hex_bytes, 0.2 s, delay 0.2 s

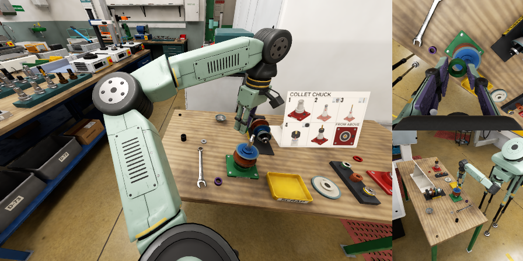R 176 300 372, 0 100 -1, 82 1 57, 32. Base. Head -7 41. Camera 556, 0 66 75, 100 0 0

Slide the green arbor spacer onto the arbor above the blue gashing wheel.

7CC83385F800800800C4C800800800800800
